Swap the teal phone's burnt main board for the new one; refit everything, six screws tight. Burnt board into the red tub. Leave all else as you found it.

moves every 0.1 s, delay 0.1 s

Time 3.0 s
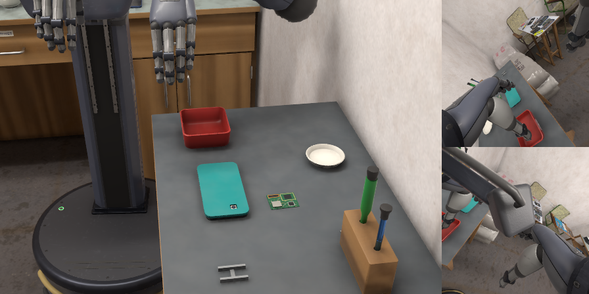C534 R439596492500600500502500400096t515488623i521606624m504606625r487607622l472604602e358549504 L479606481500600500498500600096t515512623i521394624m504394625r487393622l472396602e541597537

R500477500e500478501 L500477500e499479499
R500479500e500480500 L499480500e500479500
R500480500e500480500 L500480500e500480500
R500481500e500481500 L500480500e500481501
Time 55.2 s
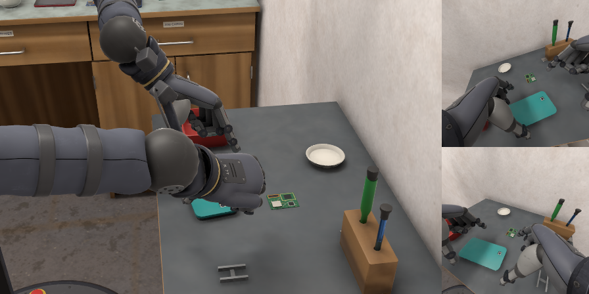C534 R504632419485584552596500527063t515494625i515600626m506544574r490540566l478539560e418568357 L496637448509594467404500473063t515506624i515400625m506456574r490460566l479461560e448590536

Rt500503501i500497501m500499500r500500501l501500500 Lt500495501i500503501
Rt500512501i500490501m500500498r500500499l501500499 Lt500486501i500512502m500500498r500500498l500500498
Rt500520501i501482501m500500497r500500497l501500497 Lt500496501i500503501m500501500r500500499l500500499
Rt500526500i501474500m500500497r500500497l501500497 Lt500489501i500511501m500500498r500500498l500500498
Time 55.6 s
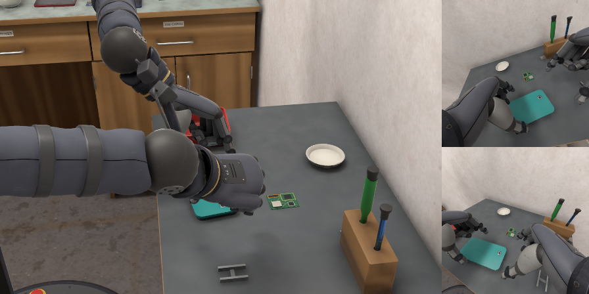C534 R504632419485584552596500527048t515503626i515590628m506544573r490540565l479539559e418568357 L496638447509594467404500473050t515497625i515408627m506456573r490460565l479461559e447591535

Rt500489498i500512498m500500502r500500501l500500501 Lt500508499i500494498m500500501r500500501l500500501
Rt500491499i500511499m500500502r500500502l500500502 L501504496t500505499i500496498
Rt500489497i499511497m500500502r500500502l500500502 L503513490t500503499i500494499
Rt500492498i500507498m500500501r500500501l500500501 L504519486t501489500i501509501m500500498r500499498l501499499
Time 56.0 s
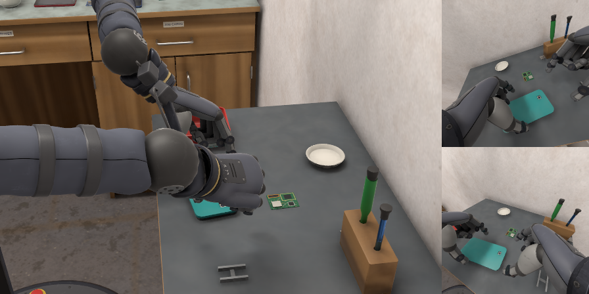C534 R504632419485584552596500527045t515506626i516588627m506544573r490540565l479539558e418568357 L496640446509594467404500473055t515500625i515405626m506456574r490460566l478461559e447591534

Rt500490498i500510498l500500501 L504520487t500498500i500503500m501500500r500499500l501500500
Ri500510499 L502517491t500491500i500512500m500500498r500500498l501500498e502499489
Rt500495500 L501514496t500508499i500493498m500500502r500500501l500500501
L501509500i500493499l500500501
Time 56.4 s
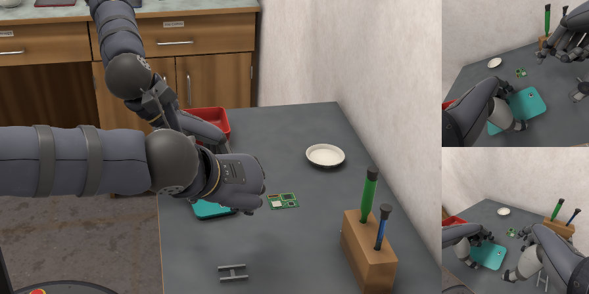C534 R504632418485584552596500527057t515498624i515596625m506544574r490540566l479539559e418568357 L498647441509594467404500473045t515494625i515412626m506456573r490460565l479461558e447591528

L499505501t500508499i501492499
Li500497500r500500501
Lt499504500
hold
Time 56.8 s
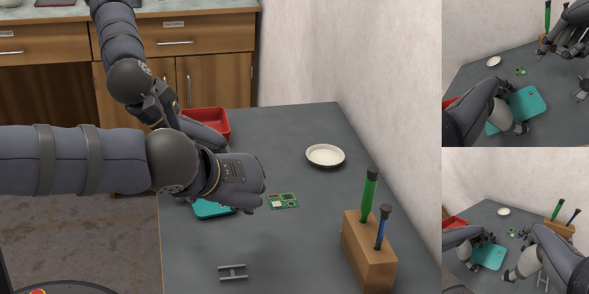C534 R504632419485584552596500528059t515497624i515597625m506544574r490540566l479539559e418568357 L498649441509594467404500473057t516502624i515404625m506456575r490460566l479461560e447591527

L500501500t499502500i500501500
Lt499501500
L500502500t499496501i500505501m500500499
Lt499489501i500511501m500500497r500500497l500500498
Lt500484501i501515501l501500497
Lt500480501i501518501m500500497r500500497
